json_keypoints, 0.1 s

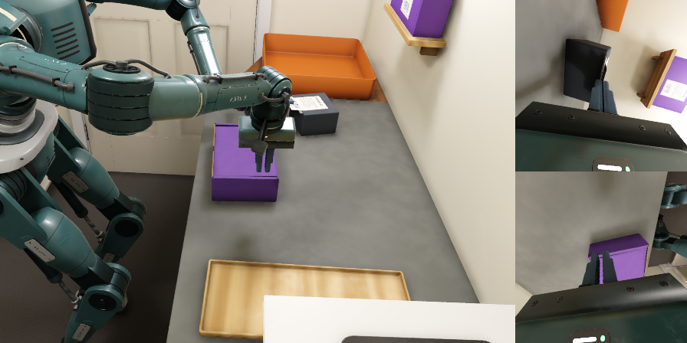R 538 -162 141, 1 16 -99, -100 -2 -2, 7. L 627 227 81, 96 24 -17, 16 5 99, 0. Base. Camera 474 -954 738, 5 79 -61, 100 -2 7
{"right": {"points": [537.0, -180.8, 259.7, 552.0, -161.7, 141.4, 524.8, -162.3, 141.0]}, "left": {"points": [512.2, 198.5, 100.9, 628.6, 227.9, 90.8, 625.4, 226.9, 70.9]}, "base": [0.0, 0.0, 0.000]}

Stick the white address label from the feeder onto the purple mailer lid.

{"right": {"points": [537.2, -180.7, 259.6, 552.9, -161.6, 141.3, 524.2, -162.2, 140.8]}, "left": {"points": [515.7, 199.3, 102.7, 632.0, 228.6, 91.7, 628.7, 227.4, 72.0]}, "base": [0.2, 0.0, 0.000]}
